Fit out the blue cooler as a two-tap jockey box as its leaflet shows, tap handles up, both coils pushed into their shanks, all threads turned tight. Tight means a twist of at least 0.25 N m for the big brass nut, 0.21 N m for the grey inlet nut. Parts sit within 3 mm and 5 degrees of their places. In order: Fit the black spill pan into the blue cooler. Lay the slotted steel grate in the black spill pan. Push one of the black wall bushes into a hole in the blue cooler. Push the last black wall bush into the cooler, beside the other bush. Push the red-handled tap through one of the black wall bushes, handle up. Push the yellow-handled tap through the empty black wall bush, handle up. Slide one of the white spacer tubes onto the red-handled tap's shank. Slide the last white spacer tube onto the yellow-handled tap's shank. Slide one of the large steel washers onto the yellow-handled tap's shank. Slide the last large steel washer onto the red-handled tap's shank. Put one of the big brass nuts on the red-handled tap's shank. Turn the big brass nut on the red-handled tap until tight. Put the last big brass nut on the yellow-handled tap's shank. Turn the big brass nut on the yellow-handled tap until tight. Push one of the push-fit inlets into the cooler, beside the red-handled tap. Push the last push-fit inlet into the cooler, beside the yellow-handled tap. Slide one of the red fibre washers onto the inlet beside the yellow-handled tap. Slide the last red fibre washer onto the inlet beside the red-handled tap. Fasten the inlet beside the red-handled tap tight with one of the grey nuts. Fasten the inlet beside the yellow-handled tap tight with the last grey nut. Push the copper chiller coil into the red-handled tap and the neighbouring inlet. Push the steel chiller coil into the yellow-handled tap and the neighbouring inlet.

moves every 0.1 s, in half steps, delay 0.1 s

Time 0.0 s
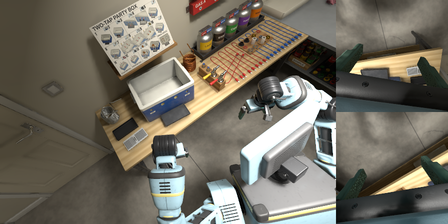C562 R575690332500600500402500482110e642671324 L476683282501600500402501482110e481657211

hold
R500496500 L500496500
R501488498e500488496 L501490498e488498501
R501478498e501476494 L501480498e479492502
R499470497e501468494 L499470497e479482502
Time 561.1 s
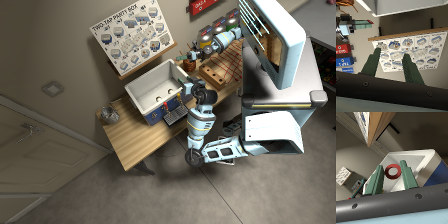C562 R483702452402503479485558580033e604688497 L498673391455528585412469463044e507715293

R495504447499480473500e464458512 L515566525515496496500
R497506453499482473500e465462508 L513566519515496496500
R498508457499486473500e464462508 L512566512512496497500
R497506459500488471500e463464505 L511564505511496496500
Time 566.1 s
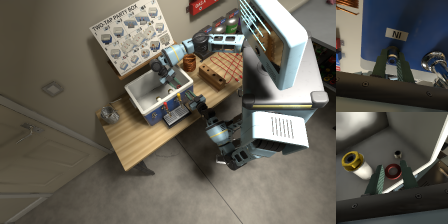C562 R483723414557579477577459549033e524669450 L499729406448500585415500448020e558745289

hold
hold
hold
R511514509
R524528520
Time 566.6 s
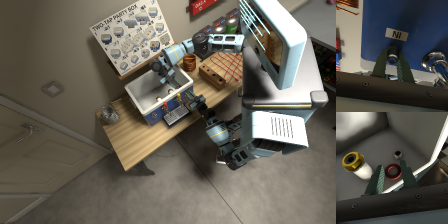C562 R484724414557579477577459549033e525670451 L499729406448500586414500448020e558745289

R530536525498500499500
R528534520
R524528509
R518520499
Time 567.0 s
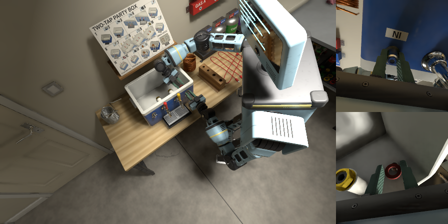C562 R490731418557579476577459549033e529673459 L499729406448500585415500448020e558745289

R509512495
hold
R500500500
hold
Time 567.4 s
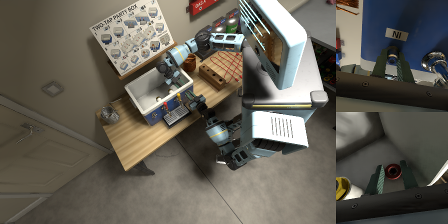C562 R491733417557579476577459549033e530674459 L499729406448500585415500448020e558745289

hold
R500502500
R502504501
R503504497
R504502495
R503502493
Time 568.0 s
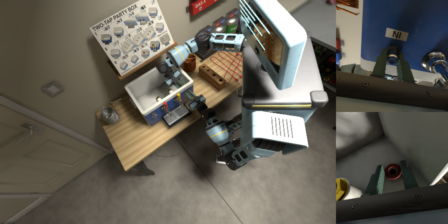C562 R492734417557579476577459549033e530675460 L499729406448500585415500448020e558745289

R503502493
R504500491
R506498492
R505500494
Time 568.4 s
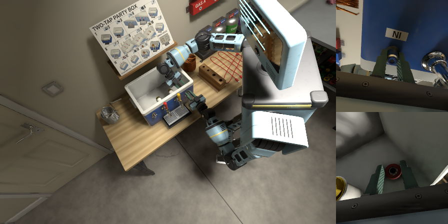C562 R493734415557579476577460549033e530675460 L499729406448500585415500448020e558745289

R505500494
R503500493
R502500495
hold
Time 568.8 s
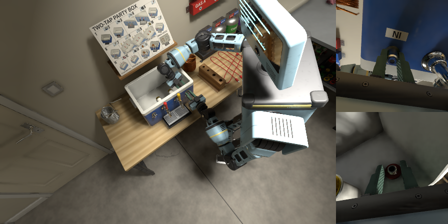C562 R494734414557579476577459549033e530675460 L499729406448500585415500448020e558745289

hold
R500500500501500498513
hold
hold
hold
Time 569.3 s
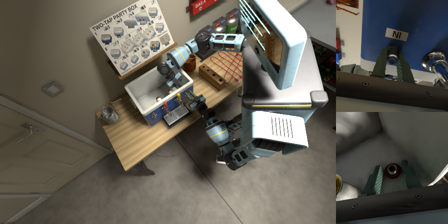C562 R494734413557579477577459549046e530675460 L499729406448500585415500448020e558745289

hold
hold
L500502500498500499518
hold
hold
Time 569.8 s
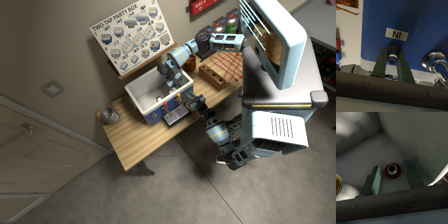C562 R494734414557578477577459549046e530675460 L499730406448501585415500448035e558745289

hold
hold
hold
hold
R495484502499502502500e497486501 L519498469502500501500
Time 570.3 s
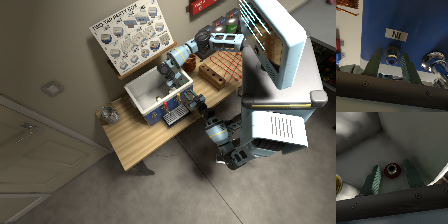C562 R494734414557578477577459549046e530675460 L499729406448501585415500448038e557745289

R487466505e496476500 L536498435
R477440507e492468494 L534498410
R474424508499500502500e491462491 L516498402
R479402512500506504500e503450508 L494498394502502501500
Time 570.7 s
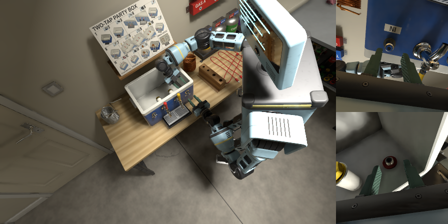C562 R489719415555580475578461548046e529668459 L505729386448500586414500448038e564742272

R493398515503516508500e517446530 L479498396
R522430514502528514500e544460566 L484498433
R548466511502536519500e568476591
R563482511504540520500
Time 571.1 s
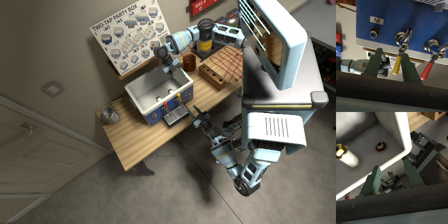C562 R495706418540586467591469529046e538659472 L502729374449500586414501449038e564736257

R574478512508540521500
R580470512511540520500
R586474528519530511500
R583484553529512498500
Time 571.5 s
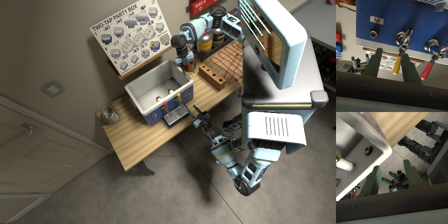C562 R510701421522592468598479504046e557655488 L502729375449499586414500449038e564737257

R560518576534492489500e533486519 L500502500
R532560594530478483500e512506508
R513586602525470479500e499524502
R506588602524470480500
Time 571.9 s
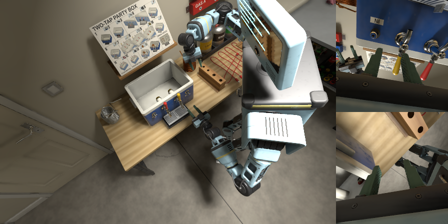C562 R519711440533594492594468511046e562656491 L502729375449499586414500449038e564737257

R505576586521474483500
R503558565517480488500
R502534538510486492500
R500516515
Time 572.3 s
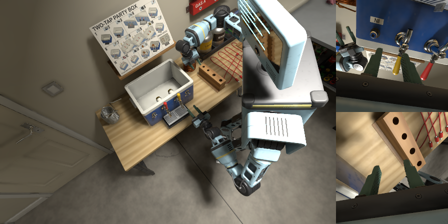C562 R520723454542590508588457520046e560661491 L502729375449499586414500449038e564737257

R499504502
hold
hold
B499498495
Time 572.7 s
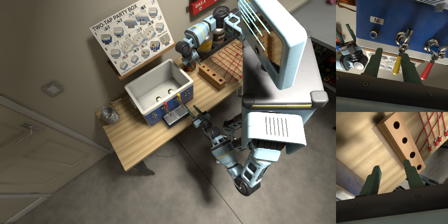C562 R520724454543590509588456520046e560661490 L502729375449499586414500449038e564737257

B496493484
B492486469
B488480455
B484475443
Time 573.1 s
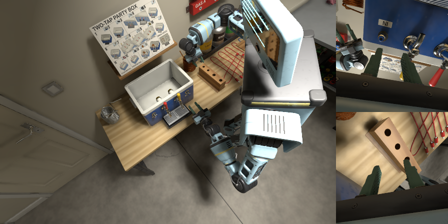C562 R536724467543590505589456511046e576661497 L510729389458499591409501458038e560737264

B482471435
B480469430
B480468427
B480469428
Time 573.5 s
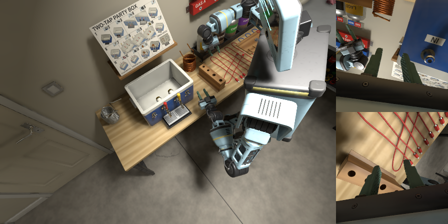C562 R573724487543590495590457492046e617661508 L531729417478499598402500478038e554737283

B481471432
B483474439
B486478450
B490483463
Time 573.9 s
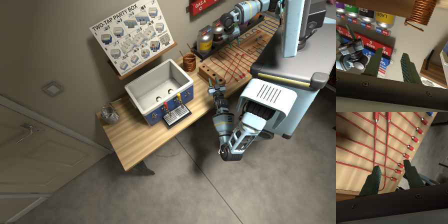C562 R603724496542590488587457478046e654661510 L551729433494499600400500494038e552737301

B494490477
hold
hold
hold
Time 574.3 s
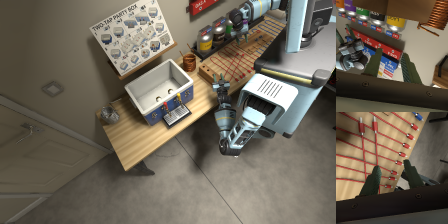C562 R610724498541590487586457474046e663661509 L555729437498499600400500498038e551737305

hold
hold
hold
hold
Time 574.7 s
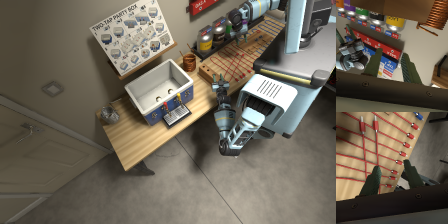C562 R610724498542590487586456475046e662661509 L555729437498499600400500498038e551737304

R503502503
R518510524510502498500
R537520550520504496503
R554530573527506495500
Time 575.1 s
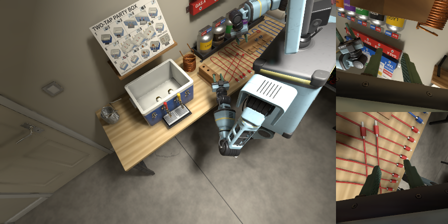C562 R615727505543590495585457469049e665661509 L555729437498499600400500498038e551737305

R565536589533508495500
R569538595536508494500e546504495
R571538599538508493500e542504495
R571538599538508493500e540508494
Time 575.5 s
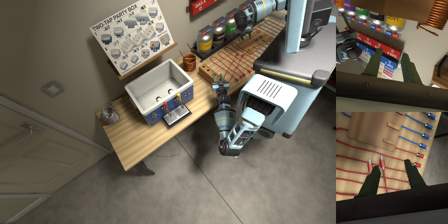C562 R630735525548587515580464453049e675663508 L555729437498499600400501498038e551737305

R570538596536508492500e534514493
R570534596538508493500e529512494
R570536596538506493503e522514495
R570536596538506493500e518516495
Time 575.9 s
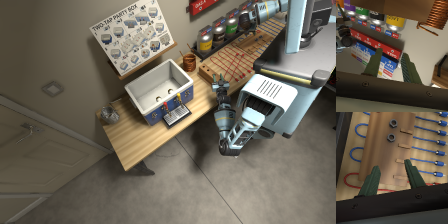C562 R644742543553579532576472441050e681666507 L555729437498500600400501498038e551737304

R569534595537508495503e511516496
R570536596537508495500
R570536596536508492500
R570532596538508493500
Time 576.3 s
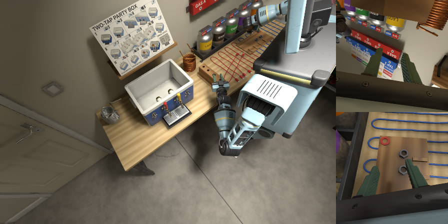C562 R659750564559565547571486431053e682670506 L555729437498499600400501498038e551737305

R566532592537506495500
R553526572530504496500
R538518552521502497500
R518510528512500499500
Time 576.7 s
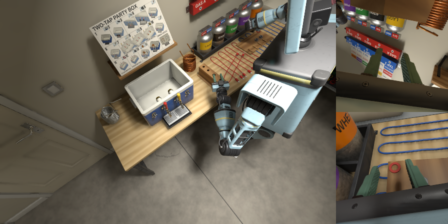C562 R672755579564551558568499426053e678677506 L555729437498499600400500498038e551737305

R505504509
hold
hold
hold
R510518502500502500500e488506501
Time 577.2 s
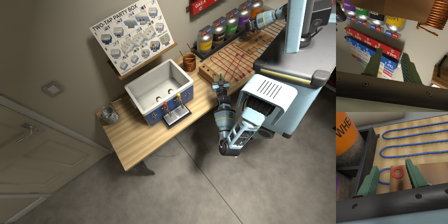C562 R672756580564550559568500427053e678678506 L555729437498499600400500498038e551737305

R521536507500502500497e482516501
R521542512
R517536512
R509532509
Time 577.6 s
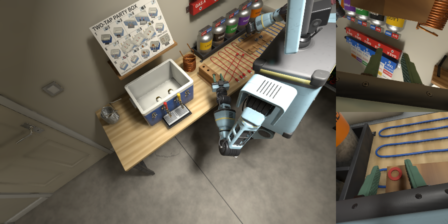C562 R677764583564550558567500426050e674682506 L555729437498499600400500498038e551737305

R505528504
R501518503
R502506501500500500497
hold
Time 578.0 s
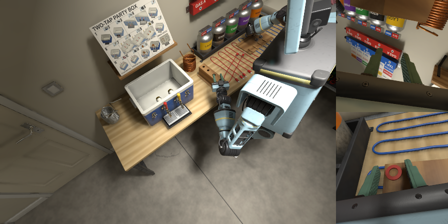C562 R677767583564550558567500426047e671685506 L555729437498499600400500498038e551737305

hold
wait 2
R500502500
R500504500
R498508499
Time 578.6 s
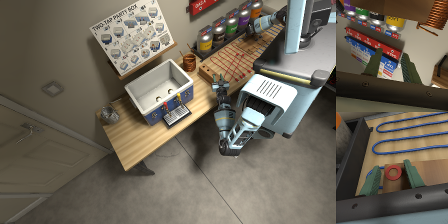C562 R677768583564550558567500426047e671686506 L555729437498499600400500498038e551737305

R498508499
R500508500500498500500
R500500500500500500500
hold
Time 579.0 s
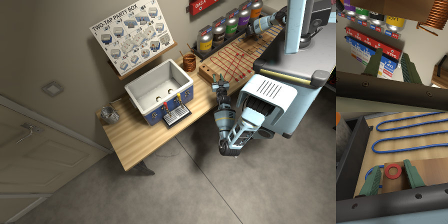C562 R677768583565550558567499426047e671687505 L555729437498499600400501498038e551737305

hold
hold
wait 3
R499498502499498502460
R500498500500498500460
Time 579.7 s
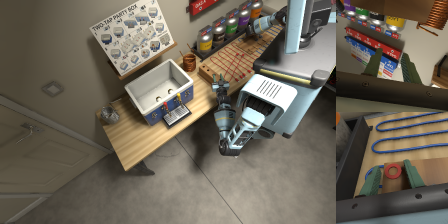C562 R677768583564550558567500426046e671686505 L555729437498499600400500498038e551737305

R500500500502500501460
R500502500
hold
hold
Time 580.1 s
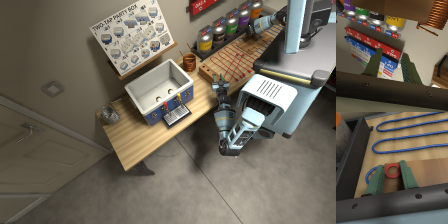C562 R677768583564550559567500426032e671686505 L555729437498499600400500498038e551737305

R500492500 L484488468500490500500
R500482500 L468474435500480500500
R501458498 L464468420499476502500
R495440491497498501500 L462468419499476502500
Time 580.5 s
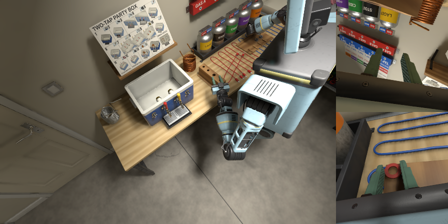C562 R677764583564550559568501426032e674683506 L550725426486500599401500486038e559734294

R479436469489494504500 L463468422500476500500
R465442442484490506500 L465472427500478500500
R453446424481486509500 L478482452500484500500
R446448416478484510500 L490492482
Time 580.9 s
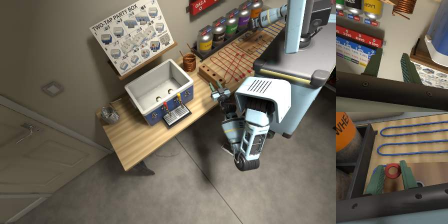C562 R670751572556559558573497432032e688672505 L543720412472500596404500472038e569729283

R445450413477482512500 L496498498
R443450412477482512500
R444450411477484512500
R444450411475484511500e527478488
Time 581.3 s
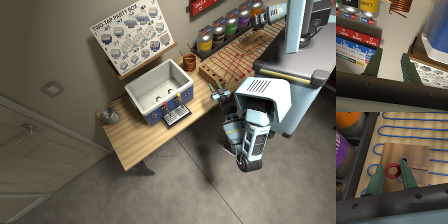C562 R656738551541574553583493444032e699666501 L542719411471500596404500471038e570729283

R444450411475482511500
R444452411478484510500
R455460425481486509500
R466470445484490506500
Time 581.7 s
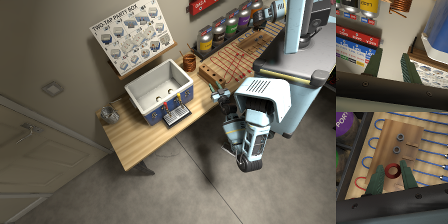C562 R646728534530584546589492456032e703663499 L542719411471500596404500471038e570729283

R480484471
R493496490497498501500
R498502499
hold
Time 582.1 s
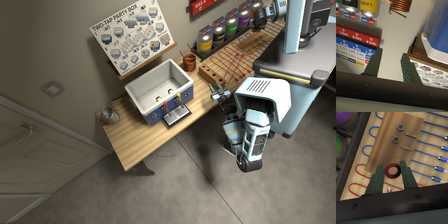C562 R644727531528585544590492457032e703663499 L542719411471500596404500471038e570729283

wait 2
B500501500
B502503502
B504507504
B506512507
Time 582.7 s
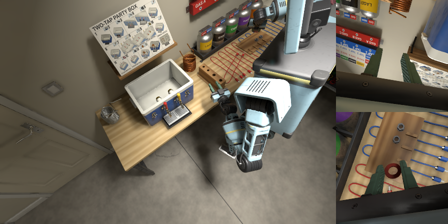C562 R642727531528585544590492458032e700663499 L541719410470500595405500470038e569729282

B508517509
B510521511
B512524513
B514527515
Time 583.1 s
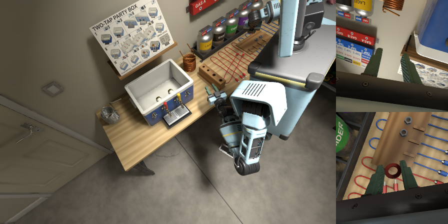C562 R628727528527585545592492461032e688663498 L531719404467500594406500467038e564729277

B515530516
B516532517
B517535519
B518537520
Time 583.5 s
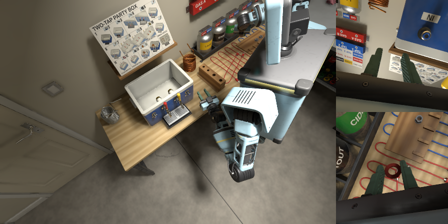C562 R609727523525585546593492465032e667663495 L517719395463500593407500463038e554729268

B519538521
B519538521
B519538521
B519538521
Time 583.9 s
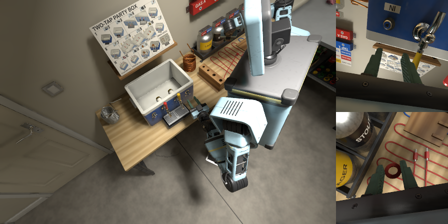C562 R579727514521585548596492472032e642663491 L497719380457500590410500457038e544729257

B518538520
B518536519
B517534519
B516532518
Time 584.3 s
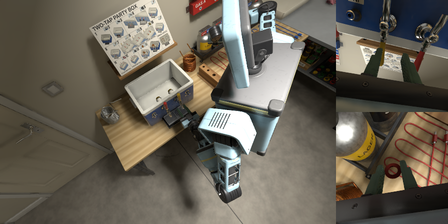C562 R557727506519585549597492477032e619663485 L482719367452500588412500452038e535729246

B514530516
B513527514
B512523513
B510519511
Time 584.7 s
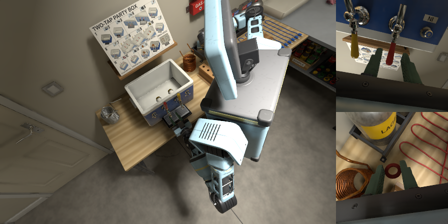C562 R536727496516585550598492482032e602663480 L469719354447500585415500447038e529729237

B508515508
B506511506
B503507504
hold
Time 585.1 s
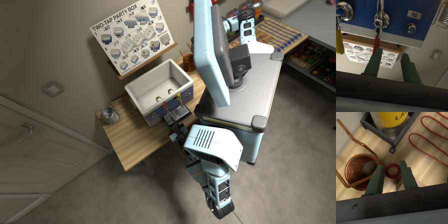C562 R528727493515585550598492484032e594663478 L464719349446500584416500446038e526729233

hold
hold
hold
hold
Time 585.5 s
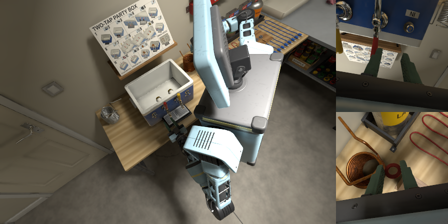C562 R529727493515585550598492484032e594663477 L464719349446500584416500446038e526729233

hold
hold
hold
R490472493487492500500 L465524515500500500503
